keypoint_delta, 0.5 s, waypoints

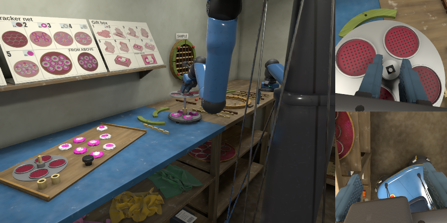R 596 376 1359, 0 100 0, 91 0 -43, 94. L 100 290 1366, -31 74 59, 89 0 46, 27. Base. Camera 1233, 0 30 95, 100 1 0

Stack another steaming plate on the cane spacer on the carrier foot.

R500500500 L501527500491501496507501504 B500500500
